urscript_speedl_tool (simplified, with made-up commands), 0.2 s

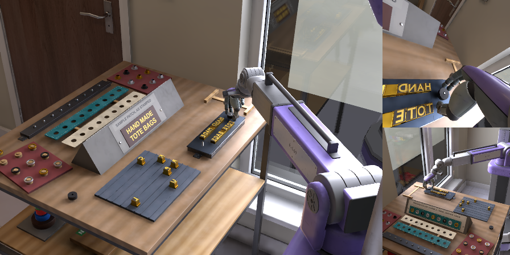R 156 982 1574, 0 100 0, -32 0 95, 35, tips 15 22 122, 24 73 123, 6 73 123, -8 31 77, -18 32 68. Base. Camera 1021, 1 55 83, 100 -1 0

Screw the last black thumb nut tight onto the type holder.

speedl(in_tool([0.000, -0.001, -0.006, 0.00, 0.00, 0.00]), a=5)
rq_move(158)
set_thumb([0.000, 0.000, 0.000])
set_index([0.000, 0.000, 0.000])
set_middle([0.000, 0.000, 0.000])
set_ring([0.000, 0.000, 0.000])
set_little([0.000, 0.000, 0.000])
set_base([0.000, 0.000, 0.00])
